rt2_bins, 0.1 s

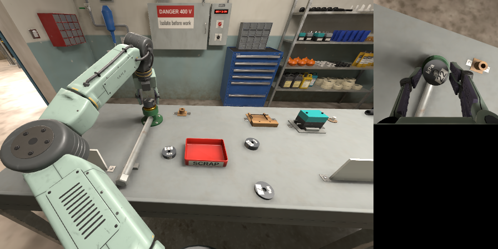R 782 309 118, 31 17 -94, 48 -88 0, 63. Base. Camera 241 17 417, 78 16 -60, 20 -98 0

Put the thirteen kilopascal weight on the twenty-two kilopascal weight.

0 126 127 131 128 128 128 89 128 128 128
